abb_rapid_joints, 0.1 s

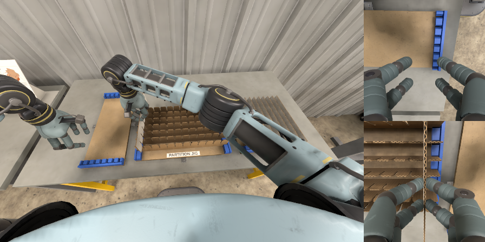R joints 75 -20 -73 52 -114 98 157, 449 157 150, 0 0 -100, -2 100 0, 0, tips 19 -6 131, 19 8 131, -19 7 130, -19 -7 130. L joints 84 95 -82 131 -89 91 -142, 340 356 181, 0 0 -100, -100 -2 0, 34, tips 19 25 131, 19 -25 131, -19 -25 131, -19 25 131. Torso joints 740. Base. Head -4 57. Camera 123 -2 594, 54 -4 -84, -7 -100 0
T_ROB_R: MoveAbsJ [75.4,-20.1,-73.4,52.0,-114.2,97.9,157.5], vmax, fine, tool0;
T_ROB_R: g_MoveTo 0.0;
T_ROB_R: Set_thumb [18.6,-6.0,130.6];
T_ROB_R: Set_index [18.6,7.5,130.6];
T_ROB_R: Set_middle [-18.6,7.0,130.4];
T_ROB_R: Set_ring [-18.6,-6.6,130.3];
T_ROB_L: MoveAbsJ [83.6,94.7,-82.3,131.2,-89.0,90.8,-142.5], vmax, fine, tool0;
T_ROB_L: g_MoveTo 34.4;
T_ROB_L: Set_thumb [18.8,25.5,131.0];
T_ROB_L: Set_index [18.6,-25.1,130.8];
T_ROB_L: Set_middle [-18.6,-25.4,130.8];
T_ROB_L: Set_ring [-18.6,25.4,131.1];
Set_torso [739.5];
Set_base [0.0,0.0,0.0];
Set_head [-4.0,57.1];

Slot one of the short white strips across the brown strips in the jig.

T_ROB_R: MoveAbsJ [74.2,-20.1,-74.3,51.6,-114.7,96.7,157.0], vmax, fine, tool0;
T_ROB_R: Set_thumb [18.6,6.2,124.6];
T_ROB_R: Set_index [18.6,-11.4,120.6];
T_ROB_R: Set_middle [-18.6,-10.9,120.3];
T_ROB_R: Set_ring [-18.6,10.5,121.1];
T_ROB_L: Set_index [18.6,-25.3,130.7];
T_ROB_L: Set_middle [-18.6,-25.6,130.7];
T_ROB_L: Set_ring [-18.6,25.5,131.0];
